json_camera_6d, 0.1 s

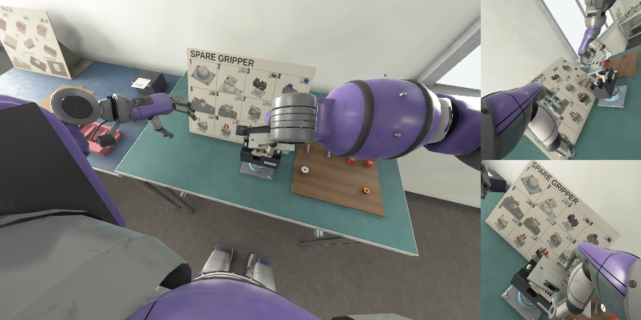R 84 -54 476, 2 51 86, 12 -86 50, 32, tips 16 15 109, 16 78 109, 6 45 64, -10 43 56. L -179 -105 487, 29 29 91, -78 63 4, 74, tips 15 -2 125, 21 -91 126, 4 -92 125, -13 -92 122. Base. Head 15 61. Camera 1402, 0 -48 -88
{"right": {"position": [0.084, -0.054, 0.476], "rotation": [-0.993, -0.091, 0.079, 0.118, -0.856, 0.504], "gripper": 0.032, "thumb": [0.016, 0.015, 0.109], "index": [0.016, 0.078, 0.109], "middle": [0.006, 0.045, 0.064], "ring": [-0.010, 0.043, 0.056]}, "left": {"position": [-0.179, -0.105, 0.487], "rotation": [0.563, 0.722, -0.402, -0.776, 0.630, 0.044], "gripper": 0.074, "thumb": [0.015, -0.002, 0.125], "index": [0.021, -0.091, 0.126], "middle": [0.004, -0.092, 0.125], "ring": [-0.013, -0.092, 0.122]}, "base": [0.000, 0.000, 0.000], "head": [0.262, 1.065]}

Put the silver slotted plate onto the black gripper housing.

{"right": {"position": [0.066, -0.054, 0.491], "rotation": [-0.971, -0.197, 0.136, 0.238, -0.841, 0.486], "gripper": 0.016, "thumb": [0.017, 0.032, 0.105], "index": [0.018, 0.063, 0.104], "middle": [0.006, 0.045, 0.063], "ring": [-0.010, 0.043, 0.056]}, "left": {"position": [-0.179, -0.104, 0.487], "rotation": [0.563, 0.722, -0.402, -0.775, 0.630, 0.047], "gripper": 0.074, "thumb": [0.015, -0.002, 0.125], "index": [0.021, -0.092, 0.126], "middle": [0.004, -0.092, 0.125], "ring": [-0.013, -0.092, 0.122]}, "base": [0.000, 0.000, 0.000], "head": [0.261, 1.065]}
